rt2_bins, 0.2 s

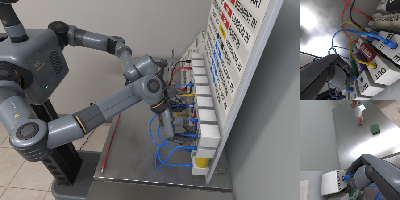R 747 -263 275, 87 15 -48, -24 -72 -65, 1, tips 13 40 122, 25 60 126, 6 55 124, -12 46 119. L 724 -115 275, 87 -47 -12, 18 8 98, 3, tips 13 -38 123, 24 -58 126, 6 -56 125, -13 -49 121. Base. Camera 663 -668 791, -10 74 -67, 99 10 -3

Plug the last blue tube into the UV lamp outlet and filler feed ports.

0 128 128 128 128 128 128 255 128 128 128 128 128 128 128 128 128 128 128 128 132 128 127 128 135 125 255 128 128 128 128 128 128 128 128 128 128 128 128 128 128 128
